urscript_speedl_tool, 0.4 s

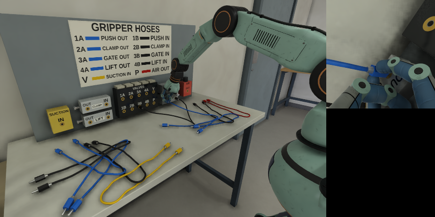R 23 357 1019, -26 91 31, -58 -40 70, 20, tips 0 28 102, 12 -5 140, -12 -6 141. Base. Camera 413, 0 37 93, 100 1 0

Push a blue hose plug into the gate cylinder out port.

speedl(in_tool([0.000, -0.013, -0.004, 0.00, 0.00, 0.00]), a=5)
rq_move(225)
set_thumb([0.000, 0.000, 0.000])
set_index([0.000, 0.000, 0.000])
set_middle([0.000, 0.000, 0.000])
set_base([0.000, 0.000, 0.000])
